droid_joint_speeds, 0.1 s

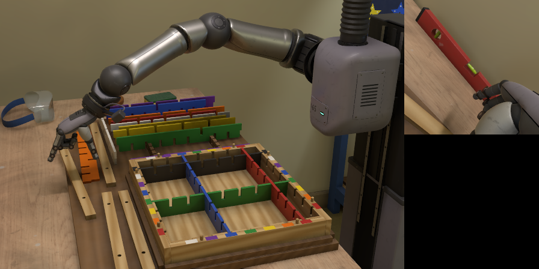R joints 111 7 42 52 -74 -39 48, 712 -53 93, 7 0 -100, 100 -3 7, 61, tips 13 -11 103, 13 89 104, 5 36 63, -8 34 55. Torso joints 759. Base. Camera 751 1098 636, -26 -88 -40, -96 29 0

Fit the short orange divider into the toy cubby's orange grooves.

[-0.13, -0.03, -0.08, -0.06, -0.01, 0.12, 0.04, 0.25, 0.000, 0.000, 0.000, 0.000, 0.000, 0.000, 0.000, 0.000, 0.000, 0.000, 0.000, 0.000, 0.000, 0.000, 0.000, 0.00]
